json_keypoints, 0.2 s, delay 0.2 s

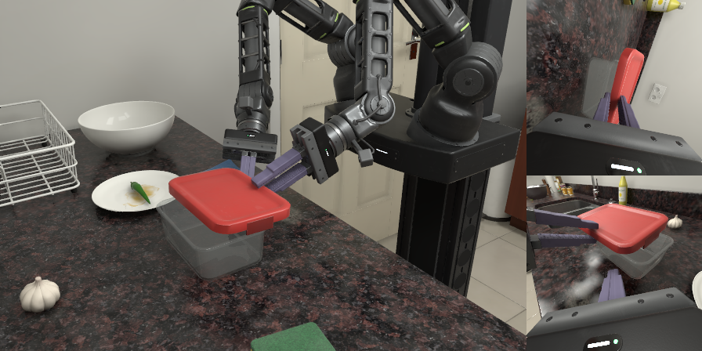R 602 108 49, 53 67 -52, 83 -54 14, 0. L 614 197 106, 92 -6 -38, 38 2 92, 19. Camera 1027 867 492, -48 -77 -42, -84 54 -2
{"right": {"points": [538.8, 27.4, 111.3, 593.9, 113.7, 47.9, 610.5, 102.8, 50.8]}, "left": {"points": [503.6, 204.9, 151.7, 621.8, 197.8, 124.3, 607.0, 197.1, 88.2]}}

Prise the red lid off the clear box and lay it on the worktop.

{"right": {"points": [555.8, -44.2, 152.0, 591.2, 47.4, 76.3, 641.3, 11.1, 81.4]}, "left": {"points": [476.1, 263.1, 168.4, 585.7, 284.0, 123.0, 577.0, 281.1, 105.2]}}
